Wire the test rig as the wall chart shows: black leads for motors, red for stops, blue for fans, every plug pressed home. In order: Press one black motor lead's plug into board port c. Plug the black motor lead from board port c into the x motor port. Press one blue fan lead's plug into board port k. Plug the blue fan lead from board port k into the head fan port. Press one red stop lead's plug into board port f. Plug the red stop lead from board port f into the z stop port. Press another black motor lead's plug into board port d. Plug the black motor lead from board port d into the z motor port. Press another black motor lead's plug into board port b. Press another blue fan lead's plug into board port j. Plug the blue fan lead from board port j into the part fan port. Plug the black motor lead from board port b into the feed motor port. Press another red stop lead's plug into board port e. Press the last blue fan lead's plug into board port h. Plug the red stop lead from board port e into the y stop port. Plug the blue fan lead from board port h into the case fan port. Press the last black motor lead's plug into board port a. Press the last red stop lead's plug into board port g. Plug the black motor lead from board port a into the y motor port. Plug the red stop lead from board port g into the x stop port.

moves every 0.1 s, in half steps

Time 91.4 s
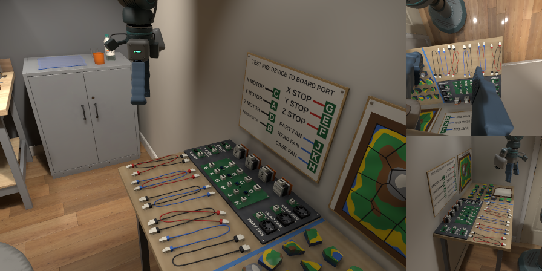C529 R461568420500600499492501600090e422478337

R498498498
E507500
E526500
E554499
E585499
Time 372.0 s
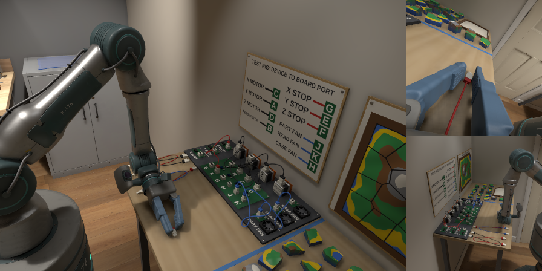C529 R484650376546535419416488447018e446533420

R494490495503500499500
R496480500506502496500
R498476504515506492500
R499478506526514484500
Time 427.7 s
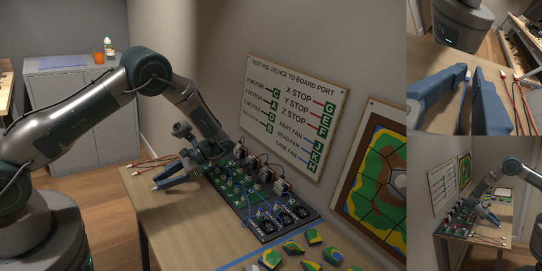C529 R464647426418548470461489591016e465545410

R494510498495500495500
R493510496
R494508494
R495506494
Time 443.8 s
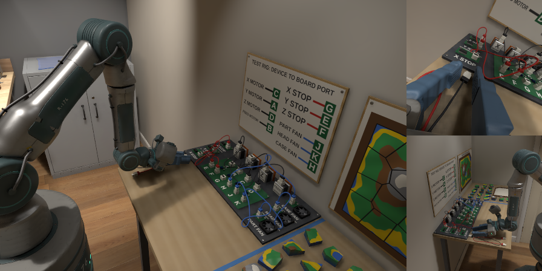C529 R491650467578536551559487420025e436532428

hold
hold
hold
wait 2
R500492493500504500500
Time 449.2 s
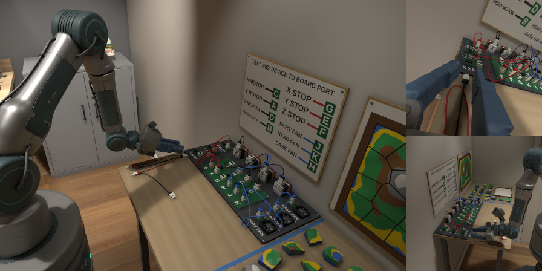C529 R484644474588535533539487409029e419528434

R504510501
hold
R501500498
hold
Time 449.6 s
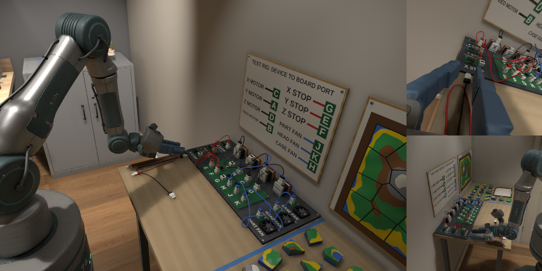C529 R485645475587536534540487409029e420530434

hold
hold
R501498498499500502493
R503502497497498503500
R504506495495496503500
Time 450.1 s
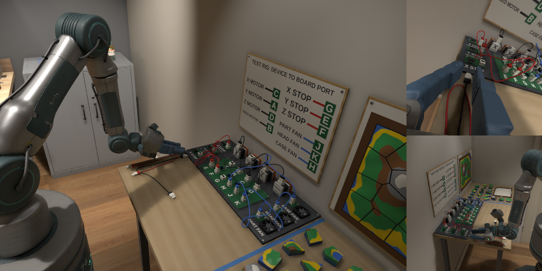C529 R485646475587537534541487410022e421529434

R504508495
R505508497
R504508499
R504508499
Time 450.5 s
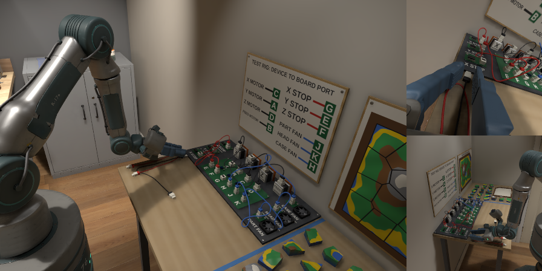C529 R486648475586538534542486410022e422531434

R504506501
R504504501
R502504501
R502504501
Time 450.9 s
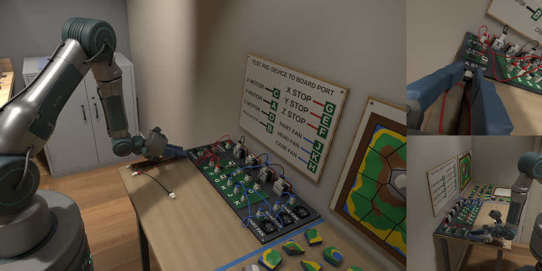C529 R487650475586538534542486410022e423533435

R502504501
R499496497
hold
hold
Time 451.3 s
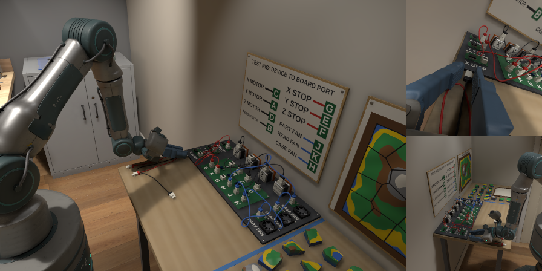C529 R487650475586538534542486410022e424533435

hold
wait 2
R498498499500500500478
hold
hold
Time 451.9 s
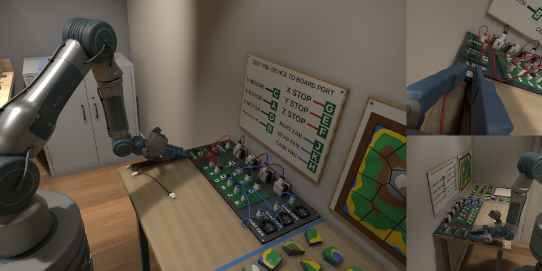C529 R487650475586538534542486410015e424533436

hold
hold
hold
R501486496
R507474492500502500500
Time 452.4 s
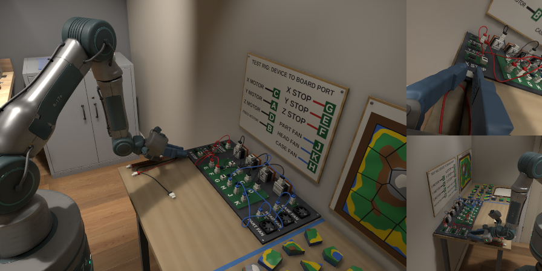C529 R488649475586538534542486410015e423532435

R521456482507508504500
R540444469515516507500
R558438452522526511500
R569440442529534514500
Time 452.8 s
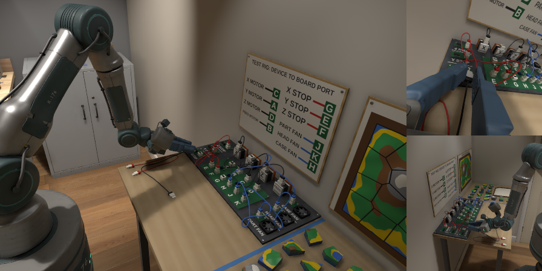C529 R497638468588540527530499405015e425524426

R571446440533538516500
R569452441533540516500
R565460445531540517500
R560466449531540516500
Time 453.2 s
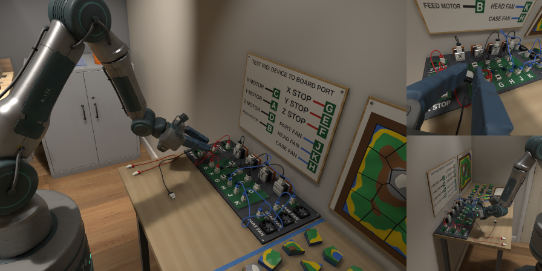C529 R511630457588546512501523403015e428516415

R556470455533538516500
R550474458533538517500
R547480463533538517500
R541482469533540517500
